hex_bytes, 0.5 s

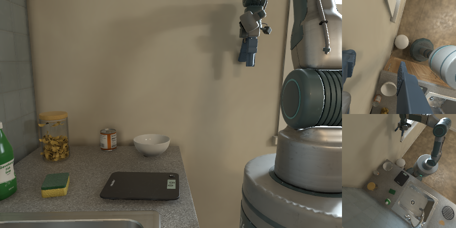R 314 2 1069, 0 100 0, 5 0 -100, 90. Camera 376, 0 19 98, 100 -1 0

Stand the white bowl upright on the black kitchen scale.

71683B8B688D7BB8E8000
